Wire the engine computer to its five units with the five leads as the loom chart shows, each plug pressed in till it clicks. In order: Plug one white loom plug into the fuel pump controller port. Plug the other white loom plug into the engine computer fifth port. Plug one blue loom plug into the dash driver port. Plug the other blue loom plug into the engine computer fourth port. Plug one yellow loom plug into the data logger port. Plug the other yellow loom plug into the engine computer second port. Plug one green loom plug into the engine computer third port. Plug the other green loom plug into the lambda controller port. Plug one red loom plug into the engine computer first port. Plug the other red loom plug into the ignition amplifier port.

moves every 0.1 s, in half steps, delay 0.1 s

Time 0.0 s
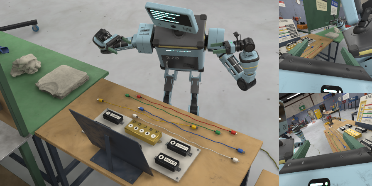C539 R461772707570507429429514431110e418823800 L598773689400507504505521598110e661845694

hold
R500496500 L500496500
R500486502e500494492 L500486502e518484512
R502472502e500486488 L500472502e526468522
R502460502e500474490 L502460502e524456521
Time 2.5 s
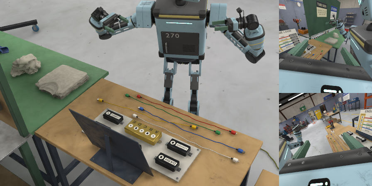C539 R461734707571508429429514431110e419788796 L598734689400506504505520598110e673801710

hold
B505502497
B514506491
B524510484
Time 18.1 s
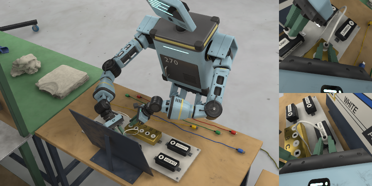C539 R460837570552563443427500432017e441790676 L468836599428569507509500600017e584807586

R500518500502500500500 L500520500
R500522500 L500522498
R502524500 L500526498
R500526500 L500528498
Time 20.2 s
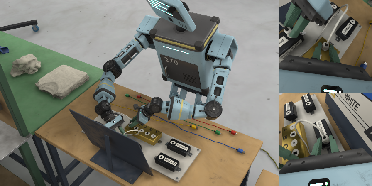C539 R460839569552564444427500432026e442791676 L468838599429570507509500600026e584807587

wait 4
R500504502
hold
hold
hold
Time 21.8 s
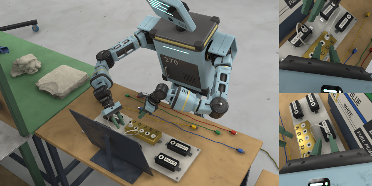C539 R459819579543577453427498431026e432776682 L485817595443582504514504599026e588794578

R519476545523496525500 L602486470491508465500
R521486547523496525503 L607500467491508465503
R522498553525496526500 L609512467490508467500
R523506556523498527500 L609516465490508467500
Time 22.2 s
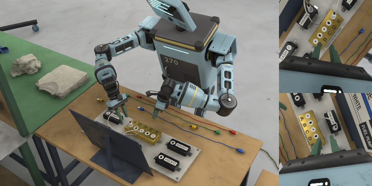C539 R463815589528591468429497429029e431765682 L507814588465594500520508598029e597785572

R523510556523498527500 L609516467490508469500
R523514556523496525500 L611514465490506469500
R525514556523496525500 L611514465492506468500
R525514558523496525500e515472478 L609516465492506468500
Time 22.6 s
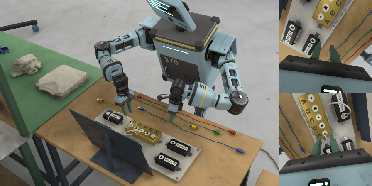C539 R468817601510598485432495427029e431759680 L530817581485599494527510596029e610781570

R525514558525498528500 L609514465490508469500
R525514558525498526503 L609512465490508469503e562468505
R525514558523498525500 L609512465490506469500e560456504
R523510556523496525500 L607512465492506470500e560458508
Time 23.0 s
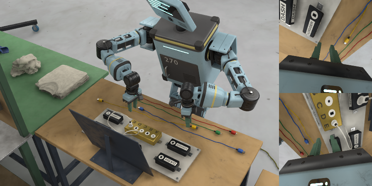C539 R473820614491600502434496425032e435754676 L553820573507599487534510593032e624776571

R525512556523496525500 L607512467492506470500e556474514
R525510556523498527500 L607510465490506469500
R525514556523498527500 L607512467492506470500
R524516554523498525500 L605512466492506470500
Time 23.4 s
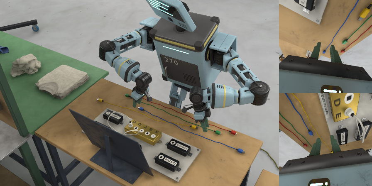C539 R479822626471594518436495423032e440752669 L576823565528594479541508591032e637770574

R522524553525498526500e548490457 L605518466490506469500
R520532551525498526500e555490452 L601528467490508469500
R519540547523496525500e557504452 L596542469490508467500
R518548542521496525500e563516452 L588554471490506467500
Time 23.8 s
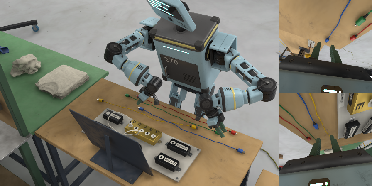C539 R483828637454582534439498421032e449750659 L598828558547583471547505588032e648769579

R513550535520498522500e562524457 L573556474490506471500
R509552528516498520500 L559556481491506476500
R506544522513500515500 L541546488494504480500
R503528513508500510500 L524530491495504487500
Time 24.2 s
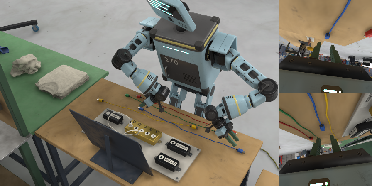C539 R486839644441568543440499420032e461756651 L613839553561570463551501586032e651772581

R503514507 L511514496
L504506501
R500500500
L500500500
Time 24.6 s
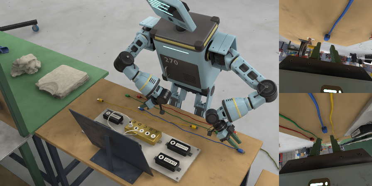C539 R486841645439565545440499420032e464760649 L615842552563567461552500585032e651774582

hold
hold
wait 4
R493510503502498500494 L504510499500506500495
R487524505504498503491 L509522496500510498492
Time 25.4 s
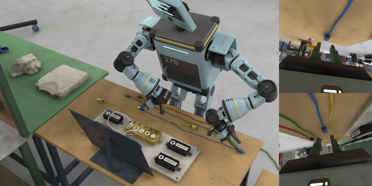C539 R486842645439565545440499420032e464760649 L615842552563567461553500585032e651774582

R486530507 L509530494498510498500
R491530506502500500500 L509530494498508500500
R493526505 L507528495500506500500
R495522505 L507524497
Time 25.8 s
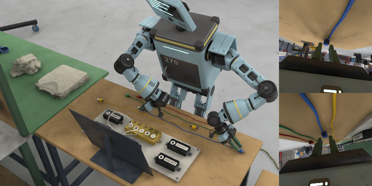C539 R484848647438564546441501419023e464764649 L618849551561566456559500581024e652775582

R498514502 L502516498
hold
hold
R500500500500498500477 L500500500500500500476
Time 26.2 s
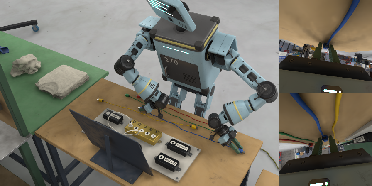C539 R483850647438564546441501419023e464766649 L618851550561566456559500581024e651776582

hold
R500500500500500500500
hold
hold
hold
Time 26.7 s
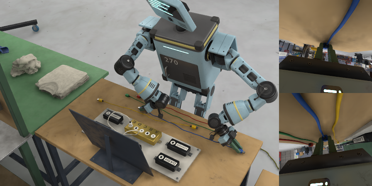C539 R483850647438564546441501419017e464766649 L618851550561566456559500581017e651776582

R501480496496500497500 L494480501502500502500
R502456492495500493500 L486458499505500507500
R501432484491500486500 L474432499508500512500
R500418478488500481500 L464416499511500517500
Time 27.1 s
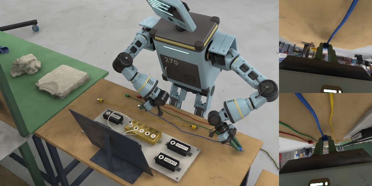C539 R483844646440567544441501419017e462762650 L616845550558569457559500581017e653774583

R499414467482500476500 L447410497516500522500
R498422461479500471500 L434416495519498526500
R494434458480500469500 L422430490521498529500e479472481
R493448456480500469500 L415446487522500531500
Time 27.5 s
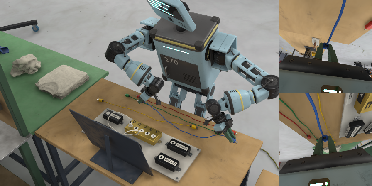C539 R483826639454583533442500419017e452748658 L604827549545583467559500581017e654768583

R493458454478500469500 L409460486522500533500
R493462454478500469500e457480548 L407468485522500533500
R491466453478500469500 L407472485522500533500
R492470451478500469500 L405474485522500533500
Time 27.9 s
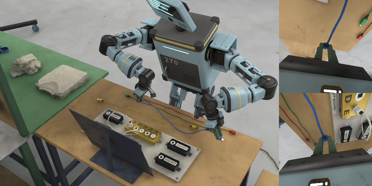C539 R482817629475595518442500419017e443742668 L584818546525595482559500581017e647765578

R492476451478500467500 L405478485522500533500
R492478451478500467500 L403478484522500533500
R492482451476500469500 L403480486522500533500
R492484449476500469500 L401482486522500533500
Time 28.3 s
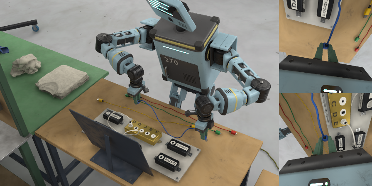C539 R480812618498600502442501419017e435744677 L564814544501600499558500581017e636765573

R492486449478500469500 L401486486522500533500
R492488449478500469500 L399490484522500533500
R492492447478500469500 L397492483522500533500
R492494447478500469500 L395492483522498533500
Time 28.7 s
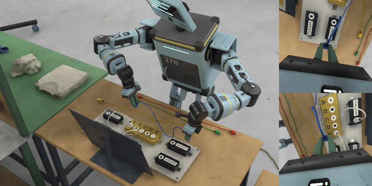C539 R478809607521597485442500418017e430750683 L542811541478596516559500581017e623767569

R492496447478500469500 L395496485522498533500
R492500447478502469500 L395500485522500531500
R492502451480502469500e496540507 L401502484520500531500
R492502458481500474500 L413502484517500528500
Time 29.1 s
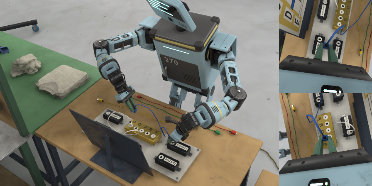C539 R476809596542586470442501419017e429759685 L519810538456584532558499581017e606771568

R494500468486500481500 L437502489512498521500
R498500479490500488500 L458500494508498512500
R500500490 L480500496
L494498499500500502500
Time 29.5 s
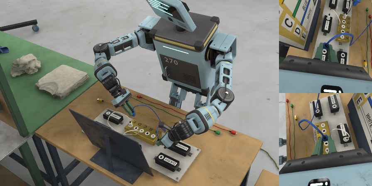C539 R475809590553577463442500418017e429765686 L507810536446575539558500582017e591773570

R500500500 L500500500
hold
hold
hold
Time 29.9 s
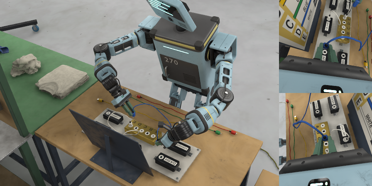C539 R475809590553576463442500418017e429765685 L507810536445575538558500582017e590773570

hold
hold
hold
R500516502498500498500 L504516501
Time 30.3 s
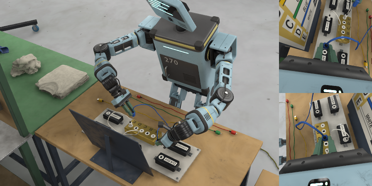C539 R475809590552577463442500418017e429765685 L507810536446575538558500582017e590773570

R499536504 L505536503
R499562506 L509562506502500500500
R500574508 L513574507
R503576513 L515576507
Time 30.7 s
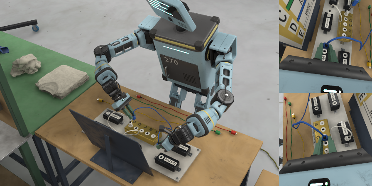C539 R475818591553576462442500418017e429769686 L508820537446574539558500582017e592777571

R507564516 L511566506
R507548514 L505550505
R506534509 L503536505500500498500
R503518505 L502518502
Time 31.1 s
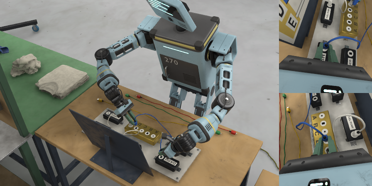C539 R476831594553576462442500418017e429777688 L510833538445574539558500582017e593784572

R502508502 L500510502
R500504500 L500504500
hold
hold
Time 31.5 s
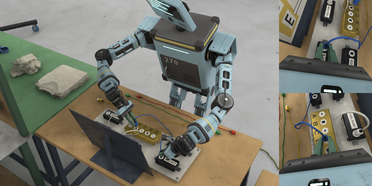C539 R476833594553576462442500418017e429778689 L510835538446575539558499582017e593785573

hold
R500502500 L500502500
R500504500 L500504502
R498508500 L500508502
R498510500 L500510500
R500512500 L500510500
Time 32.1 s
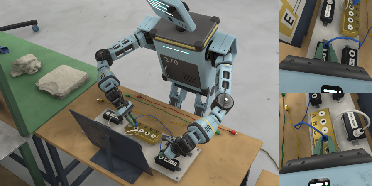C539 R476834594553576462442500418017e430778689 L510836539446575539558499582017e593785573

R502512498 L500510500
R500514500 L502512500
R500516500 L500514500
R502518500e501502496 L500518500
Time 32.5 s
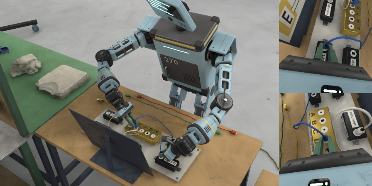C539 R476835594553575462442500418017e430779688 L510837539446574539558499582017e592786573

R502520500e501502496 L500518500
R502524500e503506496 L500520500
R502526500 L500524500
R500526500 L500528500
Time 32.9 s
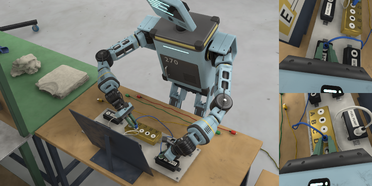C539 R476837594554575461442499419017e430780688 L510839539445574539558500582017e591787574

R500526500 L500524500
hold
hold
R502516500 L500514498
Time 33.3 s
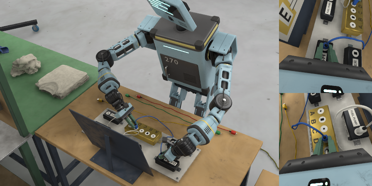C539 R476837594554575461442500419017e430780688 L510840539445574539558500582017e591787574

R502508500 L500506500
R502502500 L500502500
R500498500 L500498500
hold
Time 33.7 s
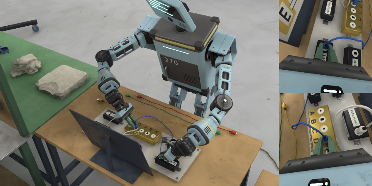C539 R476837594553575462442500419017e430780688 L510840539446574539558499582017e592787573

hold
R500500500500500500510 L502498498500500500510
R500500500500500500509 L502500498500500500509
hold
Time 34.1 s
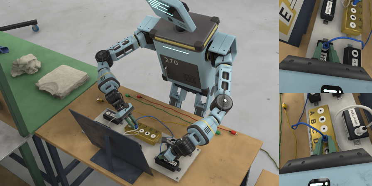C539 R476837594553576462442500419025e430779688 L511839538446575539558499582026e592787573

L500504502
hold
hold
hold
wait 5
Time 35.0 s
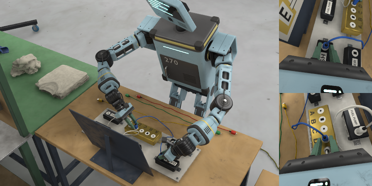C539 R476837594553576462442500418026e430779688 L511839538446575539558499582026e592787573

L500502502
hold
L500502500
hold
R500498500 L500498498
R493484505 L507486495
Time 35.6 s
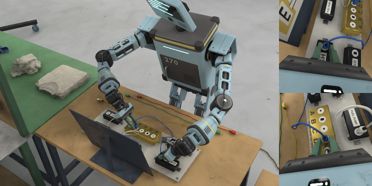C539 R476837594553576462442500418026e430779688 L511840539446575539558499582026e592787574

R485466511 L516468491
R476442520503498507500 L524442493497500495500
R472428529507498514500 L527422499492500488500
R469422534512496523500 L528418514488500479500
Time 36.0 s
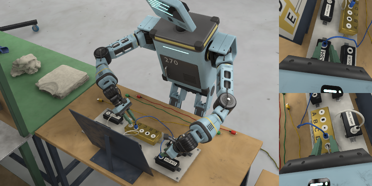C539 R472828597551578464443499418026e428775691 L514830537448577538558499582026e596784572

R469436543517496528500 L527428528485500472500
R463452550518496532500 L528446540482498470500
R458470557518496532500 L531464547482498470500e538458492
R455490562518494532500e492456521 L536484554482498470500
